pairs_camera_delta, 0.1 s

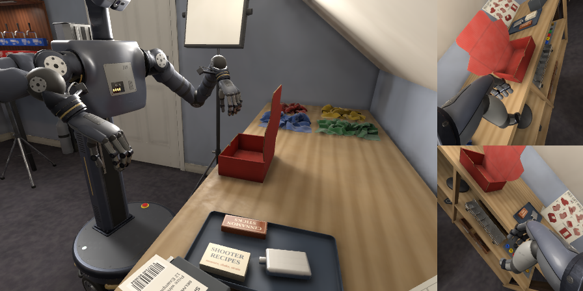R -271 43 618, 0 92 38, 100 1 -2, 47, tips 15 15 124, 21 78 125, 4 78 125, -12 78 122, -28 80 110. L 37 -154 1093, 0 92 39, -48 -34 81, 48, tips 16 -15 124, 22 -78 125, 4 -78 126, -13 -78 122, -27 -80 109. Base. Camera 1177, 0 -92 -39

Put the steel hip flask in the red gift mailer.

R: position x=+0 y=+0 z=+0 grip=+1 thumb thumb_x=+0 thumb_y=+0 thumb_z=+0 index index_x=+0 index_y=+0 index_z=+0 middle middle_x=+0 middle_y=+0 middle_z=+0 ring ring_x=+0 ring_y=+0 ring_z=+0 little little_x=+0 little_y=+0 little_z=+0 | L: position x=+0 y=+0 z=+0 grip=-1 thumb thumb_x=+0 thumb_y=+0 thumb_z=+0 index index_x=+0 index_y=+0 index_z=+0 middle middle_x=+0 middle_y=+0 middle_z=-1 ring ring_x=+0 ring_y=+0 ring_z=+0 little little_x=+0 little_y=+0 little_z=+0 | base forward=+12 left=+0 turn_left=+1.9
